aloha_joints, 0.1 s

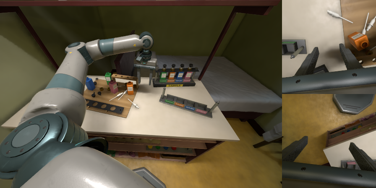R joints 117 58 -92 127 -65 98 -109, 438 -283 258, 0 0 -100, 0 100 0, 128. L joints 95 54 -84 107 -85 98 -108, 574 320 156, 0 0 -100, -31 95 0, 64. Torso joints 685. Base. Head 34 44. Camera 123 46 554, 59 40 -70, 56 -83 0
[1.651, 0.947, -1.469, 1.873, -1.478, 1.712, -1.887, 0.50, 2.048, 1.015, -1.598, 2.218, -1.140, 1.716, -1.910, 1.00, 0.685, 0.000, 0.000, 0.000, 0.594, 0.769]

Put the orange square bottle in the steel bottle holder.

[1.662, 1.106, -1.481, 1.864, -1.482, 1.719, -1.836, 0.50, 2.048, 1.014, -1.598, 2.217, -1.140, 1.717, -1.910, 1.00, 0.684, 0.000, 0.000, 0.000, 0.593, 0.769]
